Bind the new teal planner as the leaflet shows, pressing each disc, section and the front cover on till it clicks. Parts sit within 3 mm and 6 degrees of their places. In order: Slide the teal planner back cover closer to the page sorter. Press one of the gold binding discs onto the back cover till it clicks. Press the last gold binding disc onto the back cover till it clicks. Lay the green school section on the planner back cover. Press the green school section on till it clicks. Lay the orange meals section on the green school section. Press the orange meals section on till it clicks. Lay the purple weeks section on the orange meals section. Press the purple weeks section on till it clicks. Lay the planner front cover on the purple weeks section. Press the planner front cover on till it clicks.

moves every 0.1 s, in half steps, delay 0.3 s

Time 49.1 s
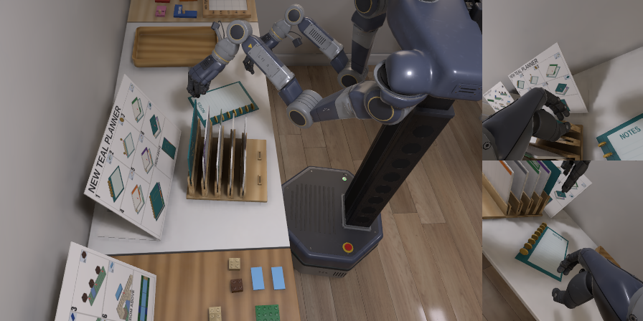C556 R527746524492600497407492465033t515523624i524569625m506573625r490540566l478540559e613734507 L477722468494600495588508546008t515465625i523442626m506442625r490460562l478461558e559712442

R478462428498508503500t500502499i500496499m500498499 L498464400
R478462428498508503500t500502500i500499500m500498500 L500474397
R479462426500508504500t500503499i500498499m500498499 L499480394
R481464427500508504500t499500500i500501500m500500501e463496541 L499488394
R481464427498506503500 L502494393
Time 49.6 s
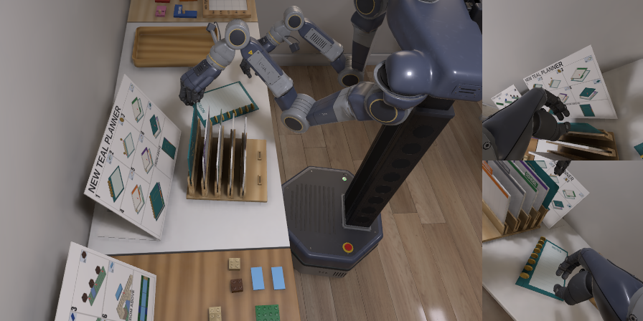C556 R521737508490599497405490471014t515532624i524560625m506562625r490540566l478540559e612734510 L474706442494600495589508545008t515465625i523442626m506442625r490460566l478461559e553711437

R480466429498508503500t500499501 L502500393500498500500
R481466427498508503500 L500504392
R482466426499508506500m500500499 L502510393
R482466426499508506500 L501516395501498498500
R482468426498508503500 L499526398
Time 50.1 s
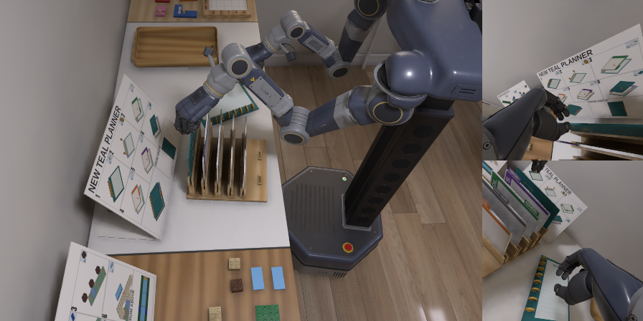C556 R515728490487599497404487477014t515532624i524561625m506561626r490540566l478540559e600733521 L474704416494600495589508545008t515465625i523442626m506442625r490460566l478461559e550714427

R482468426498508503500 L498538403
R482470426500508504500 L496552411500498500500
R482472426499508506500e428464472 L495562417502498501500
R480474425497508505500 L493570423502498501500
R478476425500508504500 L493574428
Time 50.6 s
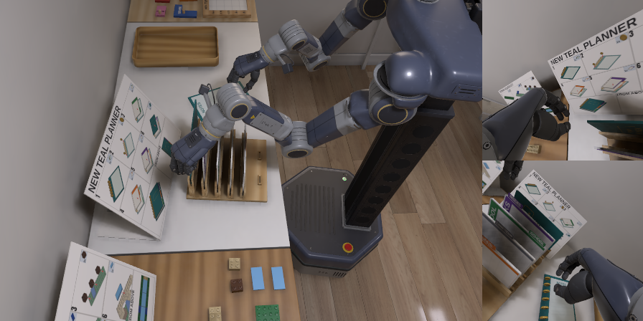C556 R509719468482598498403482485014t515532625i524561625m506561625r490540566l478540559e578726522 L473712385495600496588506546008t515465625i523442626m506442625r490460566l478461559e550717417

R478480425500510504500 L491578431500496500500
R475484426498510503500 L490582435
R475490426498508503500 L491584438502498501500
R474494428500508504500 L492576444
R474498435500508504500 L497546467499498502500
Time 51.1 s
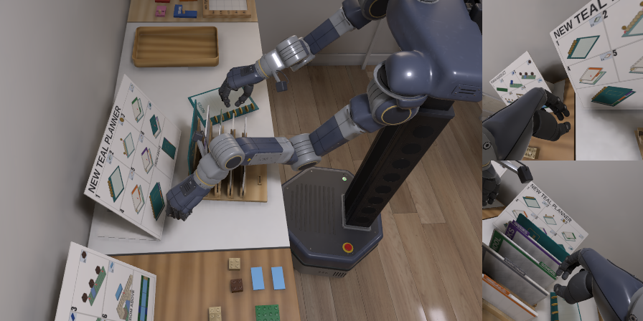C556 R502713447478598499403478494014t515532625i524561625m506561625r490540566l478540559e560716511 L470733364496600497587505549008t515464625i523442626m506442625r490460566l478461559e554721409

R478502444499506502500e481468458 L501514491
R484506457499504502500
R490512470499504502500
R495516485
R499516495
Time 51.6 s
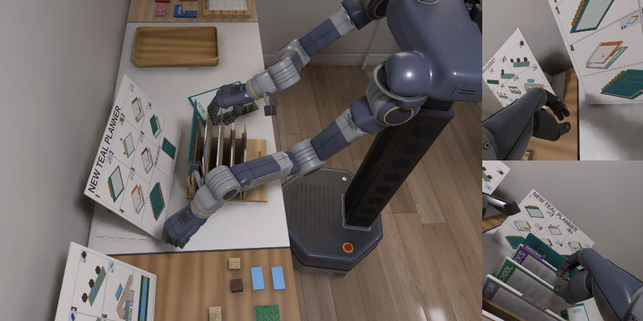C556 R495712428477597501403477501014t515532625i524561625m506561625r490540566l478540559e552707496 L468746354495600498587505550008t515464625i523442626m506442625r490460566l478461559e556723405

R502510501499500502500
hold
hold
hold
hold
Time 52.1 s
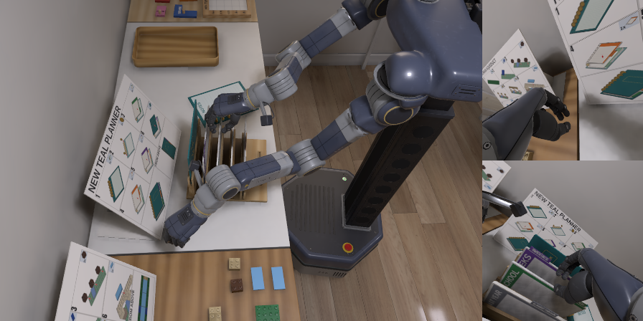C556 R493716425476597501403476503014t515532625i524561625m506561625r490540566l478540559e552706493 L468746354495600498587505550008t515464625i523442626m506442625r490460566l478461559e557723405

hold
L502496504
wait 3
R503518502 L502498501
R503534502t500505499i500497500m500496500
R503536502t500506499i500496500
R503528502t500506500i500496500m500495500
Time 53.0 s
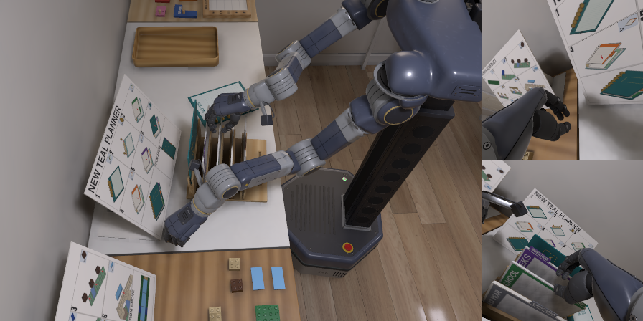C556 R493716425476597501403476503014t515532625i524561625m506561625r490540566l478540559e553706493 L468746355495600498587506550008t515464625i523442626m506442625r490460566l478461559e557723405

R503516502i500496500m500495500
Rt500503500i500496500m500495500
Rt500501500i500496500m500498500
Rt500500499i500495500m500501500
Rt500508497i499497499m499496498
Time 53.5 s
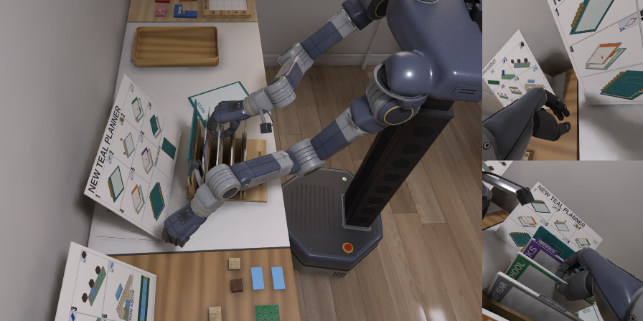C556 R494724425476597501403476503003t515538625i524557625m506556625r490540566l478540559e555709494 L468746355495600498587505550008t515464625i523442626m506442625r490460566l478461559e557723405

Rt501517494i498494497m499492496r500500497l501500498
R502494501t502523491i497492496m499490495
R501470503499500497500i498491496r500500497l501500497
R501442503500500493500t503520492m499490495r500500497
R501426510498500487500l500500498
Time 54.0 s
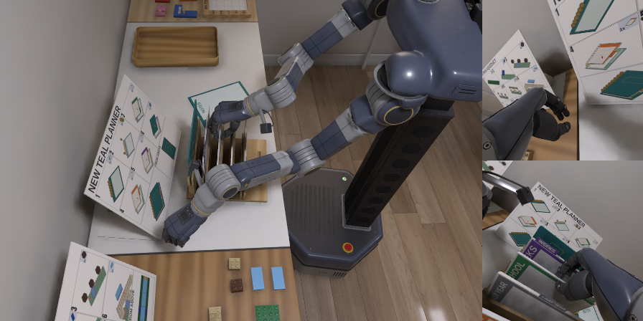C556 R494724425476597501403476503000t515539624i524554625m506554625r490540565l478540559e555710494 L468746355495600498587505550008t515464625i523442626m506442625r490460566l478461559e557723405

R501426522497502482500i497491496m500490495r500500497l500500498e467456492
R500448549493504481500
R499474582490506482500r500501497l500501498
R501492602487508483500
R503502610486510484500r500501498l500501498
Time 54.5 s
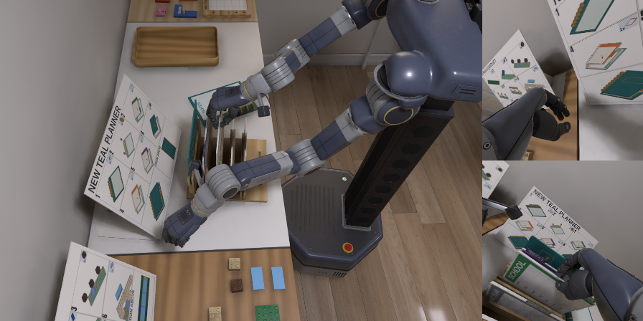C556 R494710427485599499401485504000t515540624i524554625m505554625r490540561l479540555e550702492 L468746355495600498587506550008t515464625i523442626m506442625r490460566l478461559e557723405

R505508611486510484500
R504512608484510483500t502519492r499501498l500501498
R505516606484510483500
R505520606485512482500e526524553
R504526605485514479500r500502499
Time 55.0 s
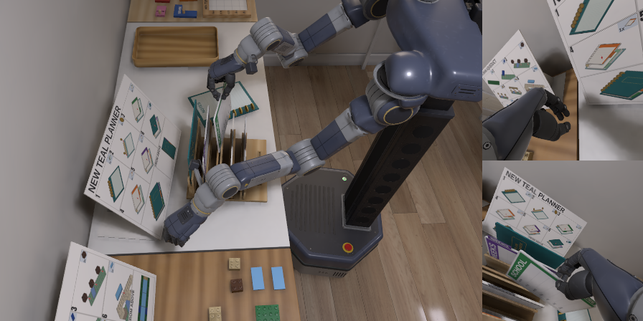C556 R494708453500599488401501512000t515540624i523554625m507553625r490541557l478541552e552708506 L468746355495600498587506550008t515464625i523442626m506442625r490460566l478461559e557723405

R500530603483516478500
R495534596484518476500
R489538587485520474500
R483538574487522476500
R480538563490524475500
